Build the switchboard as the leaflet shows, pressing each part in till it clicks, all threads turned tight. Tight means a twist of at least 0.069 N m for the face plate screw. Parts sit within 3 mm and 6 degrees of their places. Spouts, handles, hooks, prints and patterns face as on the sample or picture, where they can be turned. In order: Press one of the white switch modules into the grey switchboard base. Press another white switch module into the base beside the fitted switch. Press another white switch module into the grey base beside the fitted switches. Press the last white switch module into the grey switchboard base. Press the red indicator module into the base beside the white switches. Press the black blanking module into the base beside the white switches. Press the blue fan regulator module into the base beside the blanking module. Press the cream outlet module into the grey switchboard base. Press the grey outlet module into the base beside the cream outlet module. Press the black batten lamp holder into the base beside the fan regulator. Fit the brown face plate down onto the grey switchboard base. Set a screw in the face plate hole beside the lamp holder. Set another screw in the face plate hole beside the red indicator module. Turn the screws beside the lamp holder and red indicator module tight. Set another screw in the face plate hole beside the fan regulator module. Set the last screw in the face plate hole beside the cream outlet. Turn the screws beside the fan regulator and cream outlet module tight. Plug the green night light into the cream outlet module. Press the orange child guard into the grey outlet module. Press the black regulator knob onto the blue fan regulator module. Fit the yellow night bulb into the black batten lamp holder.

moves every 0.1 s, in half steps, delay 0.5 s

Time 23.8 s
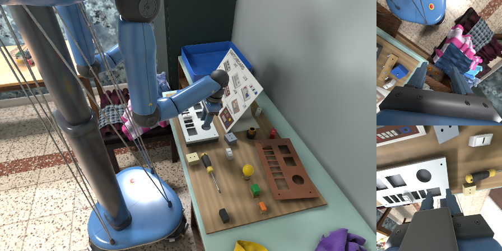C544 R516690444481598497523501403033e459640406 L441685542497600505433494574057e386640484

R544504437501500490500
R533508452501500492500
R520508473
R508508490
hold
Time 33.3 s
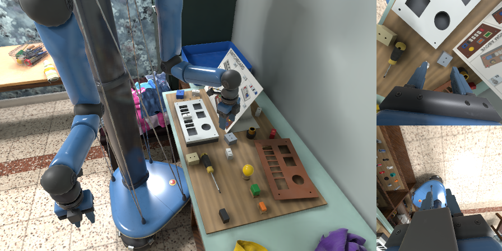C544 R415689333500600500405500470033e408640412 L539685441505600503569494572057e477640491

L597492513505498510500
L603492513505498510500
L605490514508498509500
L605490514508500509500
L605490514506500508500
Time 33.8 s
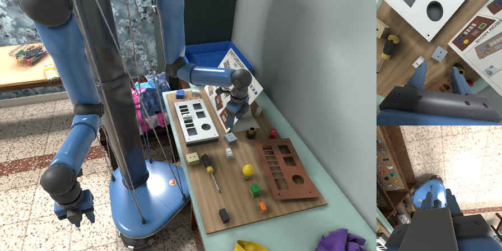C544 R414689333500600500405500470033e408640412 L552684442500600506569496572057e487640483

L601492519505498510500
L587504537508496515500
L566518560513496519500
L527532583514494522500
L494542595513492523500
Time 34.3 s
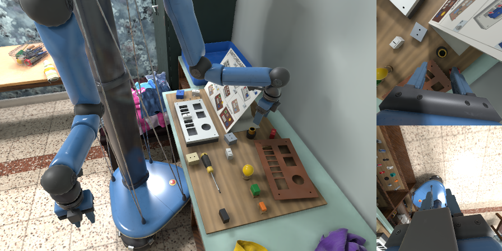C544 R415689333500600500405500470033e408640412 L579682446491599511568498573057e509635474

L478548598515490520500
L476546595513488513500
L482548593507484504500
L486548586505478497500
L489542570502478494500
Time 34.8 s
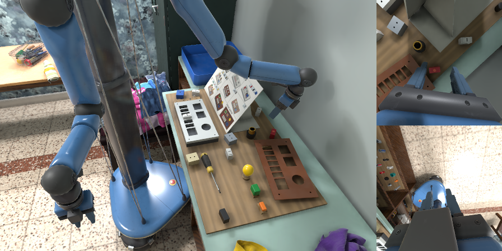C544 R415689333500600500405500470033e408640412 L595687461472594519565503576057e534621471

L493532552500484494500
L496518532502490494500
L499506515
L501500503501498498500
L501500498
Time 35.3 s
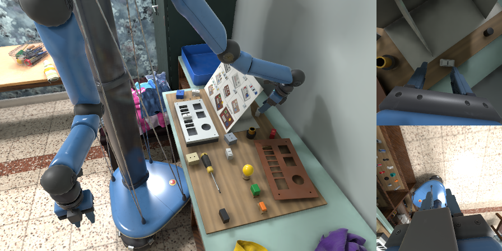C544 R415689333500600500405500470033e408640412 L590700487462590521551501586057e538620481

hold
hold
L499508502
L497518501
L500520500
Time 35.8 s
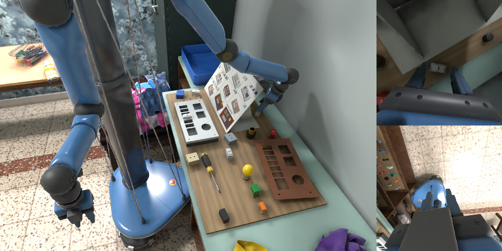C544 R415689333500600500405500470033e408640412 L590704493464591519545500589057e537621485

L501520498
L500520500
L500518500
L500510500
hold
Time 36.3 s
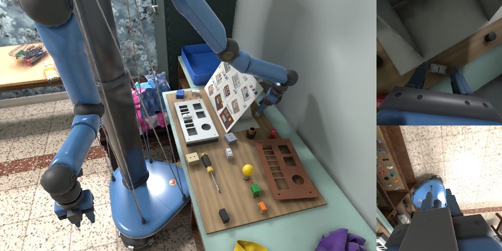C544 R415689333500600500405500470033e408640412 L590707493464591519545500589057e537621485

L500500500
L500500500500500500460
L500500500500500500460
L500500500500500500460
hold
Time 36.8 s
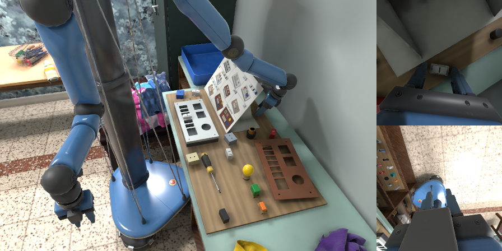C544 R415689333500600500405500470033e408640412 L590711493464591519545500589057e542617485

L499500502500500500460
L499500502500500500490
L498500499500500500490
L498500499500500500490
L500500500
